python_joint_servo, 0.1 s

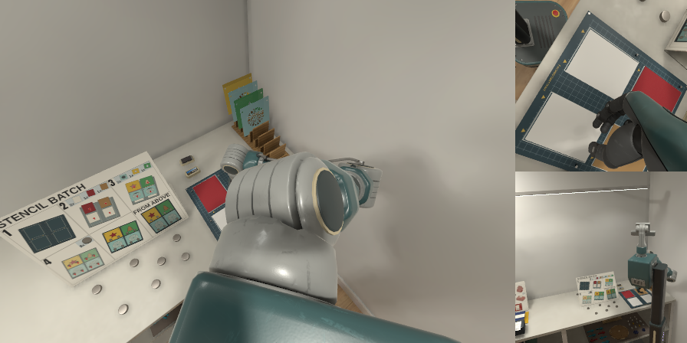R joints -40 34 24 115 37 -85 -46, 170 -428 90, -46 -46 -76, 57 50 -65, 20, tips 15 30 125, 24 64 126, 7 64 125, -10 40 66, -22 39 60. Torso joints 877. Base. Head -77 57. Camera 66 -73 786, 13 -53 -84, -97 -23 0
arm.servo_j([-0.701, 0.598, 0.426, 2.011, 0.650, -1.492, -0.806])
arm.gripper.move(0.020)
arm.move_thumb(0.015, 0.030, 0.125)
arm.move_index(0.024, 0.064, 0.126)
arm.move_middle(0.007, 0.064, 0.125)
arm.move_ring(-0.010, 0.040, 0.066)
arm.move_little(-0.022, 0.039, 0.060)
torso.move(0.877)
base.move(0.000, 0.000, 0.000)
head.move(-1.337, 0.990)

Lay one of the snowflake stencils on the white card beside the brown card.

arm.servo_j([-0.733, 0.532, 0.646, 1.983, 0.747, -1.394, -0.826])
arm.move_index(0.024, 0.065, 0.126)
arm.move_middle(0.007, 0.065, 0.125)
arm.move_little(-0.021, 0.039, 0.060)
